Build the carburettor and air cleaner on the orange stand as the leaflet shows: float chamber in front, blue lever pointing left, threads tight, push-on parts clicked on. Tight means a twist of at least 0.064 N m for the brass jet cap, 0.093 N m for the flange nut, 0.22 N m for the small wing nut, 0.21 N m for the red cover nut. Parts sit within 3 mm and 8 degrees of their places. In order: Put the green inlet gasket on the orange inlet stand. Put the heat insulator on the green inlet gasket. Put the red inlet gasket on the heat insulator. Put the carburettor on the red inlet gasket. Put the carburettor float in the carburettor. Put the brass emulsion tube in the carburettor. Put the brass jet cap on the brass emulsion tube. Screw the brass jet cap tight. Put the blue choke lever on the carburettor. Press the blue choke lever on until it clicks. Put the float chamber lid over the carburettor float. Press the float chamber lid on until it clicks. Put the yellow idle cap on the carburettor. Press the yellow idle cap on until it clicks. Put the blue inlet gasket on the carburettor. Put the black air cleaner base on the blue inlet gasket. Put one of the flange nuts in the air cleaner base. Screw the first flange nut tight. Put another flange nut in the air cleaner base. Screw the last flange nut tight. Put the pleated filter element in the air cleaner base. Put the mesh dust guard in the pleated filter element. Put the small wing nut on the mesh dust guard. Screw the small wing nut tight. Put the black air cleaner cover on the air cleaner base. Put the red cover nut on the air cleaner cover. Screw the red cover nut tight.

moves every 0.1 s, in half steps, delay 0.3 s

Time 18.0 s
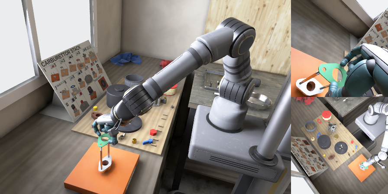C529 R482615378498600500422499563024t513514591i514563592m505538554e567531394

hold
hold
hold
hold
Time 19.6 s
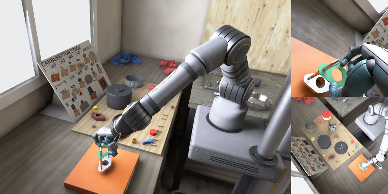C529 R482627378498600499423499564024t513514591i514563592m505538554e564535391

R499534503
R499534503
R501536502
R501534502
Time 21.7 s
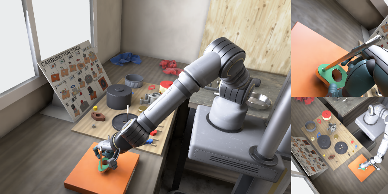C529 R482640378498600499423499563028t512511591i513566591m505537555e560543385

R501496502
R501490502
R501478502
R501462502
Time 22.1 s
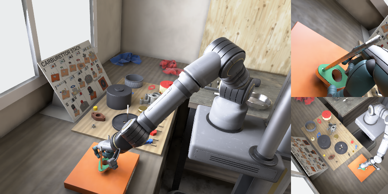C529 R482640378498600499423499563032t513509591i513570592m505537562e560543385

R501438502
R499408503e524454529
R499386503e531448535
R500378504e532450539
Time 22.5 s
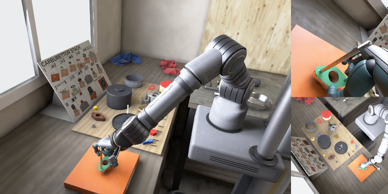C529 R482637378498600499423499563032t513509591i513570592m505537562e561541386

R501390502e529458536
R501416502
R501444502
hold
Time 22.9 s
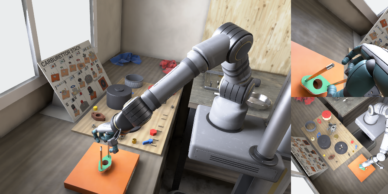C529 R482620378497600499423498563032t513509591i513570592m505537562e565534391

hold
hold
hold
hold
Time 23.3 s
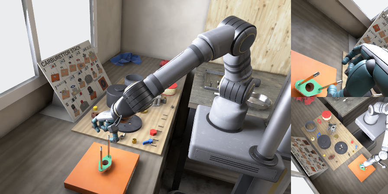C529 R482612378498600499423499563032t513509591i513570592m505537562e568530395

Rt501499503i500502504m500500504
Rt502494509i502509511m499503519
Rt501487512i504515512m499523536
Rt500483509i505514508m500544537
Rt501487504i505506503m501548523
Rt499494501i504503500m501531507
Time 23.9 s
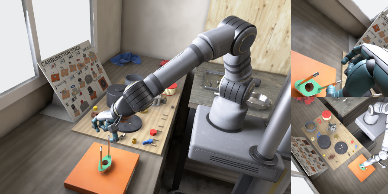C529 R482611378498600499423499563035t514507595i513574597m505536568e568530395

Rt499498499m501516500
hold
hold
hold
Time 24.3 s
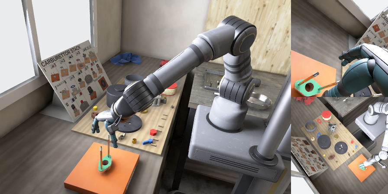C529 R482611378498600499423499563081t514491604i519587605m505583606e568530395

R499492503
R499486503
R499474503
R501464502
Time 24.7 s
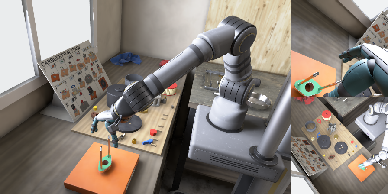C529 R482611378498600499423499563081t513490603i520589604m506589605e568530395

R501464502
R501472502
hold
R499492503
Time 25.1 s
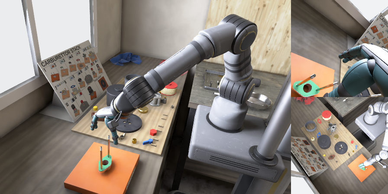C529 R482608378498600499423499563081t513490603i520589604m506589605e568529396

hold
hold
hold
hold
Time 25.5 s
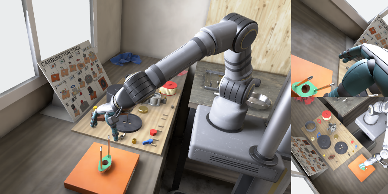C529 R482605378498600499423499563081t513490603i520589604m506589605e569528397

hold
R495496504
R483492507498498507500
R466484511497494514500
R448474514494490524500e491496521
R429462517491486532500e485494532
R416448516489480539500e483492543
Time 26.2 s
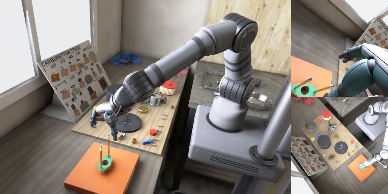C529 R480605378496600499423498563081t513490603i520589604m506589605e569528397

R405434516485474544500e482490548
R402418513482468548500e487488555
R407404509479462551500e489486560
R418390504479454551500e495486564
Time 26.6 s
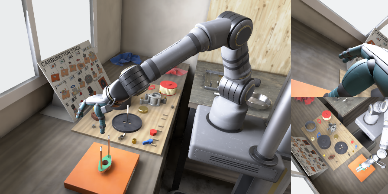C529 R469599380480598494419487557081t513490603i520589604m506589605e567527401

R433382498480446549500e501484568
R455378496483438543500e509484572
R479390485492428535500e508488565
R495428455521408526500
